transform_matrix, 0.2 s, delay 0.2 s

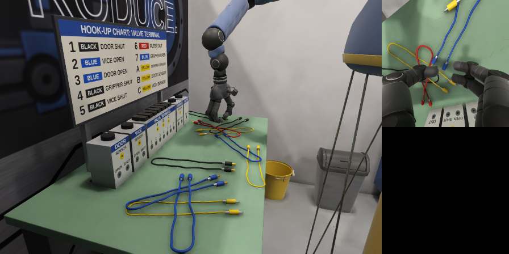R 493 -440 954, -10 -9 -99, 74 66 -13, 27, tips 0 -26 158, 15 24 160, -15 24 160. Base. Camera 673 595 1287, -3 -94 -33, -100 3 0
matrix: -0.663 0.742 -0.100 0.493 0.748 0.657 -0.090 -0.440 -0.001 -0.135 -0.991 0.954; gripper: 0.027; thumb: 0.000 -0.026 0.158; index: 0.015 0.024 0.160; middle: -0.015 0.024 0.160
base: 0.000 0.000 0.000

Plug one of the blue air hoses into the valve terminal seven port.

matrix: -0.596 0.795 -0.118 0.499 0.803 0.587 -0.101 -0.476 -0.011 -0.155 -0.988 0.897
